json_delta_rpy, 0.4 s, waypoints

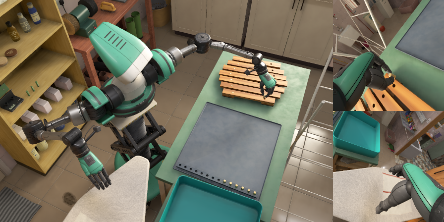R 346 -398 271, 0 0 -100, 100 0 0, 96, tips 15 -12 123, 21 106 124, 4 106 125, -12 107 122, -28 104 102. L 479 626 98, 4 -2 -100, -100 4 -4, 1, tips 15 -35 124, 16 -59 126, 7 -44 71, -10 -40 63, -21 -40 57. Base. Camera 1050 -548 1449, -50 39 -77, 66 75 -6

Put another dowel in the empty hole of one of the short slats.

{"right": {"position": {"x": 0.3, "y": -0.1, "z": -0.2}, "thumb": {"thumb_x": -0.1, "thumb_y": 0.2, "thumb_z": 0.1}, "index": {"index_x": 0.0, "index_y": -0.1, "index_z": 0.0}, "middle": {"middle_x": -0.1, "middle_y": 0.0, "middle_z": 0.0}, "ring": {"ring_x": -0.1, "ring_y": -0.1, "ring_z": 0.0}, "little": {"little_x": -0.1, "little_y": 0.0, "little_z": 0.0}}, "left": {"position": {"x": -8.4, "y": 31.1, "z": -13.4}, "rotation": {"roll": -0.1, "pitch": 0.0, "yaw": 1.9}, "grip": 0.00, "thumb": {"thumb_x": 0.1, "thumb_y": -2.1, "thumb_z": -0.3}, "index": {"index_x": -0.1, "index_y": 2.6, "index_z": -0.7}, "middle": {"middle_x": -0.1, "middle_y": 0.2, "middle_z": 0.5}, "ring": {"ring_x": -0.1, "ring_y": 0.0, "ring_z": -0.1}, "little": {"little_x": 0.4, "little_y": -0.1, "little_z": -0.1}}, "base": {"forward": -0.1, "left": 0.1, "turn_left": 0.0}}
